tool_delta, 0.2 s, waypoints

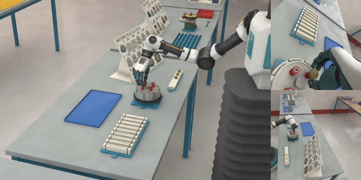R 50 925 1847, 0 100 1, -54 1 -84, 26, tips 15 26 125, 23 67 125, 7 67 125, -10 40 66, -21 39 59. Base. Camera 1054, 0 47 88, 100 -1 0

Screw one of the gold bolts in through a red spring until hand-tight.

R500501499499500455501t500499500i500500500m500500500r500500500l500500500 B500500500
